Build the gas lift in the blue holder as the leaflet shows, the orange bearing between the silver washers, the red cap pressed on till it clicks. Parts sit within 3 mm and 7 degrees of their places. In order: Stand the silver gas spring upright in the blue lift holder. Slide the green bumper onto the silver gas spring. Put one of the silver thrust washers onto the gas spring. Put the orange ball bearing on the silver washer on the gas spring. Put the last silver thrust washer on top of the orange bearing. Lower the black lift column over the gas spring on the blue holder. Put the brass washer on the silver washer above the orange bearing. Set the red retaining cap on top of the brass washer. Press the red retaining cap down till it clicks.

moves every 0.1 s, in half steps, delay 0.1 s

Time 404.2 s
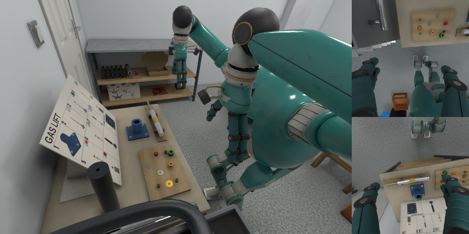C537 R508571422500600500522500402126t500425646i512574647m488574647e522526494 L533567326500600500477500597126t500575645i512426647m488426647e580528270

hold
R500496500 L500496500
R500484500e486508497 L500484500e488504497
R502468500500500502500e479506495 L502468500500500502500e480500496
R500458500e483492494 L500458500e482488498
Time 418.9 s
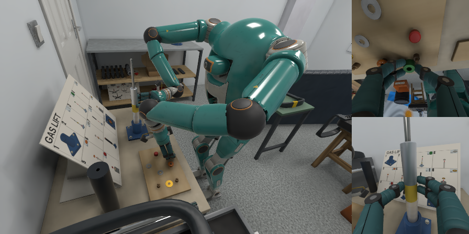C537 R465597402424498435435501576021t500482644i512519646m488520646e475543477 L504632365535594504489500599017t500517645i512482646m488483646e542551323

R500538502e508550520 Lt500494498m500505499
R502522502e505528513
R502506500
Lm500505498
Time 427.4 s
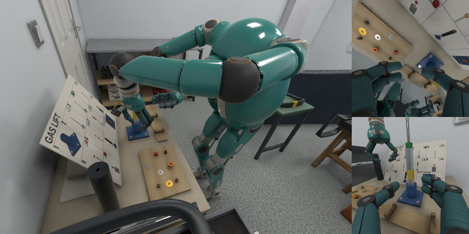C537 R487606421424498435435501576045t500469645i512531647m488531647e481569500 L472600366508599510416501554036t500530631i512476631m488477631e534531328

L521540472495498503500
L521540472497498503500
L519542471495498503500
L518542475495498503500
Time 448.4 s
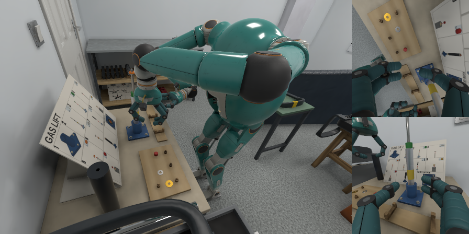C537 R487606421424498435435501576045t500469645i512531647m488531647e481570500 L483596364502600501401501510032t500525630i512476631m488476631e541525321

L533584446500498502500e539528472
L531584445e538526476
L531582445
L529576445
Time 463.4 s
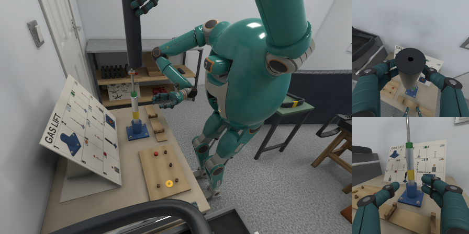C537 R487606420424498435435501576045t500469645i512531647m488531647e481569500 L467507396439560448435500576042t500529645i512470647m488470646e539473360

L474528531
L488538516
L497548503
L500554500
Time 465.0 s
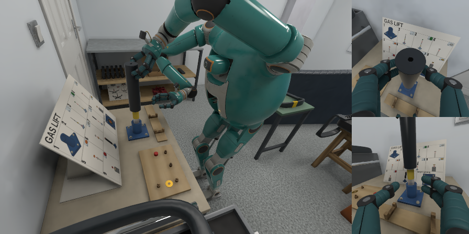C537 R486606420424498435435501576045t500469645i512531647m488531647e481569500 L462561402439560449436500577042t500529645i512470647m488470647e521496366

hold
hold
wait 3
L500500500
L498502500
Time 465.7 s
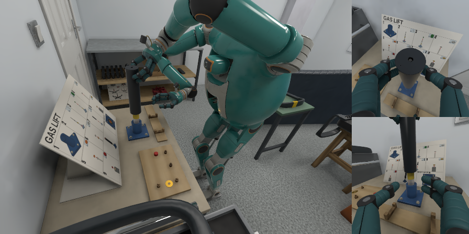C537 R486606420424498435435501576045t500469645i512531647m488531647e481569500 L463563402439560449436500577042t500529645i512470647m488470647e520498366

L496504499
L497508497
L500514498
L502516500
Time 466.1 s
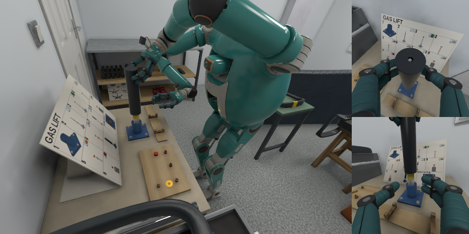C537 R486606420424498435435501576045t500469645i512531647m488531647e481569500 L462565402439560449436500577042t500529645i512470647m488470647e520499366

L502510502
hold
hold
hold
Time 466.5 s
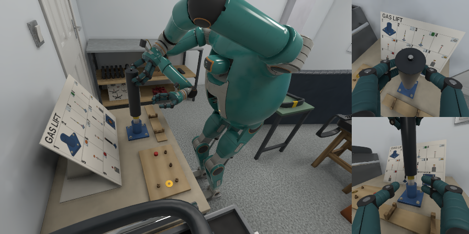C537 R487606420424498435435501576045t500469645i512531647m488531647e481569500 L462567402439560449436500577042t500529645i512470647m488470646e519500367

L500504500t500473491i500520495m500520495
Lt500491501i500507501m500507501
Lt500515506i500485504m500481505
Lt500536503i500466502m500465502
Lt500540499i500460498m500465499
Lt500529496m500478496
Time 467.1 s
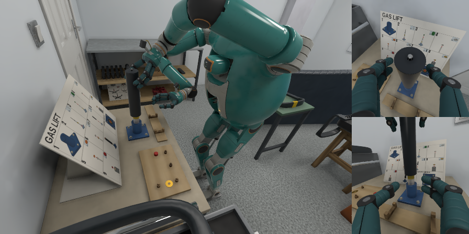C537 R487606420424498435435501576045t500469645i512531647m488531647e481569500 L462567402439560449436500577089t500552651i512447651m488445651e519501367

Lt500514496i500486496m500486496
Lt500507498
Lt500505498
hold
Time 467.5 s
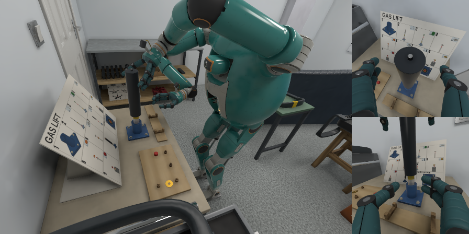C537 R487606420424498435435501576045t500469645i512531647m488531647e481569500 L462567402439560449436500577126t500574646i512427647m488427647e519501367

L507492506t500492500i500508500m500508500
L521478517t500488500i500512500m500512500
L538476521500500498500t500488500i500512500m500511500
L556488515503500495500t500492499i500511499m500510499
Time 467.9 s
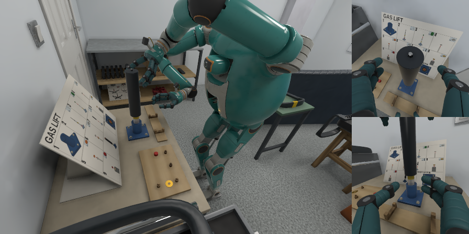C537 R486606420424498435435501576045t500469645i512531647m488531647e481569500 L465564404439561449436500577112t500565646i512436647m488436647e519499367

L564508498504500491500t500493500i500511500m500511500
L562532481505502487500t500494500i500512500m500511500e507500471
L557548468507502485500t500494500i500513499m500512500
L549550458508500483500t500493500i500512495m500511497
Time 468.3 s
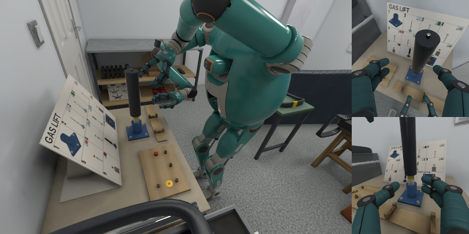C537 R487606420424499435435501576045t500469645i512531647m488531647e481569500 L479568403444567452437502578090t500557646i512450647m488449647e521498364

L542548452508500481500t500492500i500512489m500511492
L535550446510500482500t500492500i500512486m500513485
L528550441512500482500t500491496i500511489m500511487
L521550435513502480500t500491492i500505494m500510492
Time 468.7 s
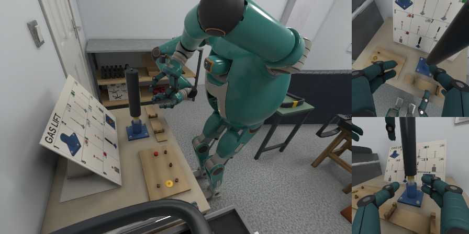C537 R487606420424498435435501576045t500469645i512531647m488531647e481569500 L488580392453577457438505578064t500547646i512467634m488466636e524502351

L515548434513502480500t500491489i500503498m500503497
L511546433512500482500t500488487i500503499m500504499e545520430
L510546430514500483500t500489491i500503500m500502500e550518435
L506544430514500483500t500495499i500501500m500501500
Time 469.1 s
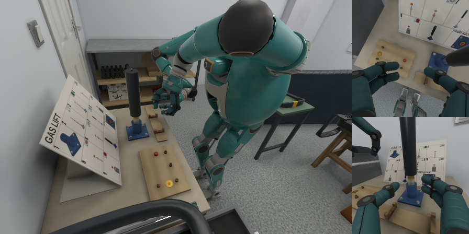C537 R487606420424498435435501576045t500469645i512531647m488531647e481570500 L491591377464587466439506579044t500533632i512472630m488472631e533508334

L505544431514500483500t500503504i500503499m500503499
L505546431514500485500t500503500i500501500m500501500
L507548432514500485500t500499497
L509548432516500485500i500499501
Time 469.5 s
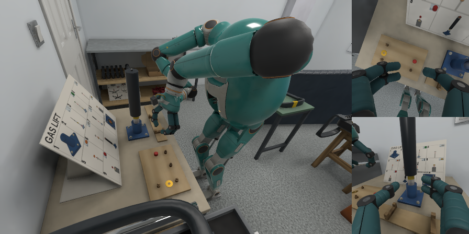C537 R486606420424498435435501576045t500469645i512531647m488531647e481570500 L493601361476594475440506580041t500532632i512474630m488474630e544513321

L511548433516500485500t500497498m500499500e544516469
L515550434515498487500
L519550437513498487500t500497500
L522554439513500487500t500498500
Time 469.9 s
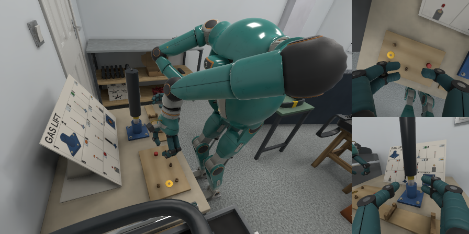C537 R486606420424498435435501576045t500469645i512531647m488531647e481569500 L496612346487598486440503580039t500529629i512474631m488473630e554517313

L524550442515500489500
L525548446515500489500
L522542456510500490500
L518534467508500492500
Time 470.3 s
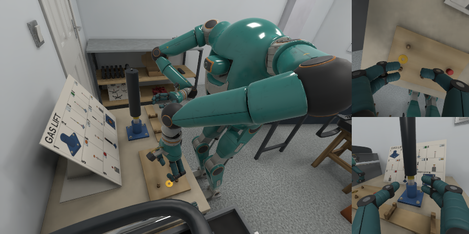C537 R487606420424498435435501576045t500469645i512531647m488531647e481569500 L502624334497600497440501580037t500528629i512474631m488473630e560523309

L511520478505500495500
L504508491
hold
L500500500
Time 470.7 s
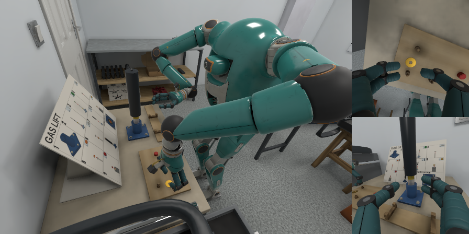C537 R487606420424498435435501576045t500469645i512531647m488531647e481569500 L504627330500600500440500580037t500528629i512474631m488473630e562526308

hold
L500510500
L502532500e489512504
L502544500e485518505
L500542502
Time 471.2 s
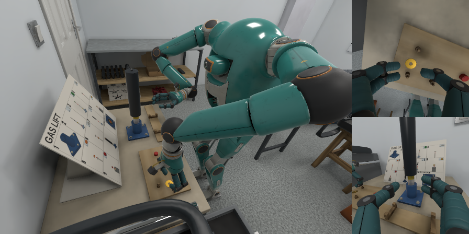C537 R487606420424498435435501576045t500469645i512531647m488531647e481569500 L504631330500600500440500580037t500528629i512474631m488473630e561527309

L500530500t500495500i500505500m500505500
L500514500
Li500505500m500505500
Lt500498500i500505500m500505500
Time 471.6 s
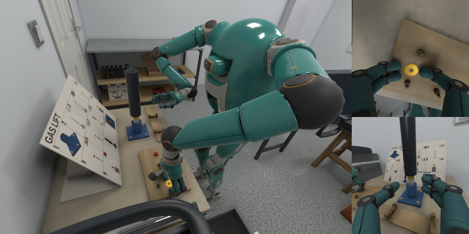C537 R487606420424498435435501576045t500469645i512531647m488531647e481570500 L504637330500600500440500580031t500524630i512477630m488476630e559531309

L500504500500502500500t500498500i500505500m500504500
Lt500498500m500504500
Lt500497501i500504501m500504501
Lt500496501i500504501m500504501
